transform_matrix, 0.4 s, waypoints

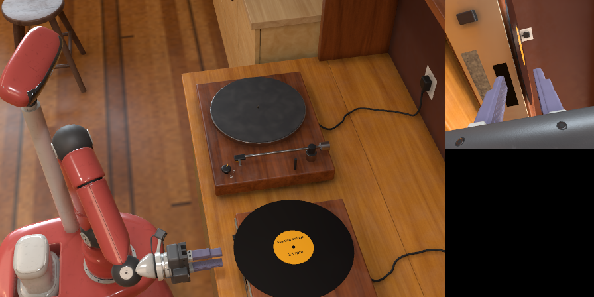R 374 -289 110, 100 0 0, 0 0 100, 35. Camera 293 -1182 1481, 8 67 -74, 99 -15 -3
matrix: -0.003 0.004 1.000 0.374 1.000 0.002 0.003 -0.289 -0.002 1.000 -0.004 0.110; gripper: 0.035

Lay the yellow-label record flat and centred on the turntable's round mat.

matrix: 0.003 -0.001 1.000 0.376 1.000 0.000 -0.003 -0.289 0.000 1.000 0.001 0.109
